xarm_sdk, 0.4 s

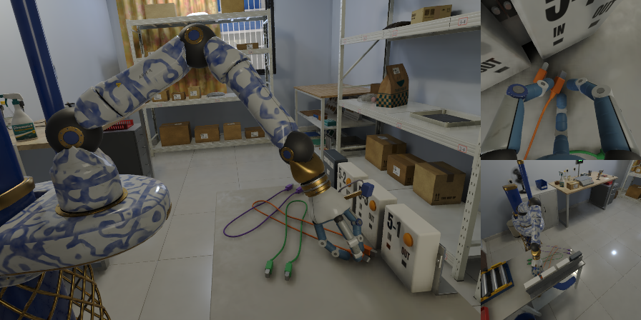R 643 -139 819, 40 -31 -86, -80 -57 -17, 21, tips 0 -22 148, 16 10 146, -13 9 145. Base. Camera 409 -656 1224, 2 95 -32, 100 -5 -8
arm.set_servo_cartesian([643.2, -139.3, 818.7, -169.0, -28.2, -59.8])
arm.set_gripper_position(127)
arm.move_thumb(0.0, -21.5, 147.5)
arm.move_index(16.3, 9.5, 146.4)
arm.move_middle(-12.7, 8.8, 144.9)
base.move(0.0, 0.0, 0.0)

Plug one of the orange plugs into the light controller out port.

arm.set_servo_cartesian([649.2, -134.5, 810.4, -172.8, -37.9, -58.8])
arm.set_gripper_position(101)
arm.move_thumb(0.0, -20.0, 147.2)
arm.move_index(9.8, 5.2, 146.5)
arm.move_middle(-16.0, 8.9, 146.4)
base.move(0.0, -0.1, 0.0)
